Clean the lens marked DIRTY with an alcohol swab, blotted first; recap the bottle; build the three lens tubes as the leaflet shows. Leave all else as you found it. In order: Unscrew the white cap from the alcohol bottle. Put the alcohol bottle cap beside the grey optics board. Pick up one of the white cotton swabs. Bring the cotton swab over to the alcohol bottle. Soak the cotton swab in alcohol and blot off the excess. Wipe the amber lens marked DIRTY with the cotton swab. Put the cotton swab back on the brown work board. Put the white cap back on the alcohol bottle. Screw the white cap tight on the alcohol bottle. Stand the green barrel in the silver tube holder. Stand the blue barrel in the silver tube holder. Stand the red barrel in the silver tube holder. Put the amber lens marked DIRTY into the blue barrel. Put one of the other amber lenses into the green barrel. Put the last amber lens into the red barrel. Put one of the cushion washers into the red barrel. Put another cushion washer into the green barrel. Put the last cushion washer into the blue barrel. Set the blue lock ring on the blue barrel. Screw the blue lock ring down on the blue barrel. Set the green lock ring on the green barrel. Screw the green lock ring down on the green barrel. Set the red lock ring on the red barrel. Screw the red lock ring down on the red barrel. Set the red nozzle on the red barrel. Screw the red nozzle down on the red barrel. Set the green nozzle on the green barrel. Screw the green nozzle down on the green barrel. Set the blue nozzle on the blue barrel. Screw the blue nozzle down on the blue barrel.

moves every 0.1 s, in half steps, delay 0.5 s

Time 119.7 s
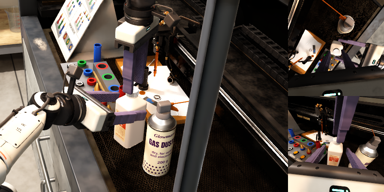C535 R501654458567537565570499428088e436615345 L502641461500600500458500409044e453590516

R473500449 L496512538501416502500
R482502458 L496518538501416502497
R488504470 L496528538500416500500
R493504481 L495536536500416500500
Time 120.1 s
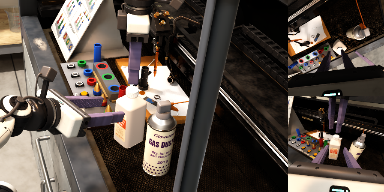C535 R490649445566537565570500429058e425611332 L502638467500600500512500401041e453588520

R497502488 L496552533500418500500
R496502493500500500497 L499564530500426500500
L499562521500448500500
L498548510500472500500
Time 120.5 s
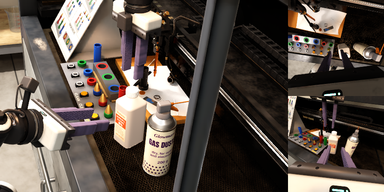C535 R484649435566537565570500428044e412609324 L501641475500600500569500428038e452589527

L499532503
R502500499 L500520500500498500500
L500510500
L500506500
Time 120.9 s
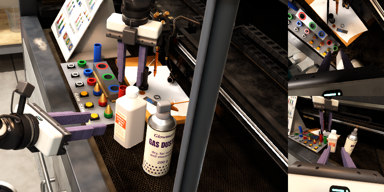C535 R483650433566537565570500429044e409609322 L501653482500600501597500477038e451594535

hold
hold
hold
L500518500
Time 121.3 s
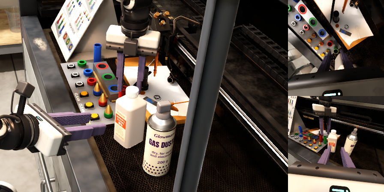C535 R483650433566537565570500429041e408609322 L501659482500600501599500485038e450598537

L498536501
R500500500 L497540499
L500532500
L500524500
L500514500
